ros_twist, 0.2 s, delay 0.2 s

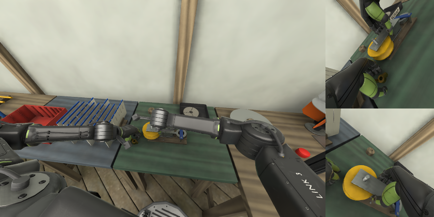R 458 163 872, 0 -1 -100, 98 19 0, 45, tips 15 17 124, 21 76 125, 4 77 126, -12 78 122, -27 72 109. L 363 290 818, -1 0 -100, -98 22 1, 46, tips 15 -16 124, 21 -77 125, 4 -77 125, -12 -78 122, -28 -80 109. Base. Camera 100 31 1375, 69 24 -68, 33 -94 0

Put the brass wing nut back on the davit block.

right_twist: {linear: {x: 0.003, y: 0.004, z: 0.008}, angular: {x: 0.00, y: 0.00, z: 0.00}}
right_gripper: {position: 0.052}
right_thumb: {thumb_x: 0.001, thumb_y: -0.020, thumb_z: 0.000}
right_index: {index_x: 0.000, index_y: 0.028, index_z: 0.000}
right_middle: {middle_x: 0.000, middle_y: 0.027, middle_z: 0.000}
right_ring: {ring_x: 0.000, ring_y: 0.031, ring_z: 0.000}
right_little: {little_x: 0.003, little_y: 0.021, little_z: 0.000}
left_twist: {linear: {x: 0.000, y: 0.000, z: 0.000}, angular: {x: 0.00, y: 0.00, z: 0.00}}
left_gripper: {position: 0.032}
left_thumb: {thumb_x: 0.000, thumb_y: -0.011, thumb_z: 0.000}
left_index: {index_x: 0.000, index_y: 0.018, index_z: 0.000}
left_middle: {middle_x: 0.000, middle_y: 0.014, middle_z: 0.000}
left_ring: {ring_x: 0.000, ring_y: 0.018, ring_z: 0.000}
left_little: {little_x: 0.000, little_y: 0.019, little_z: 0.000}
cmd_vel: {linear: {x: 0.000, y: 0.000}, angular: {z: 0.00}}
